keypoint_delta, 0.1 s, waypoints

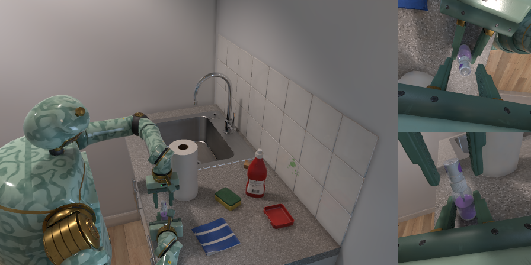R -130 878 862, -16 25 95, 99 0 17, 30. L -130 819 862, -2 100 -1, -97 -2 -24, 42. Base. Camera 909, 0 51 86, 100 0 0

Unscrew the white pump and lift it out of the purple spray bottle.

R501500500508500501488500498 L498515499502501501502500502 B500500500
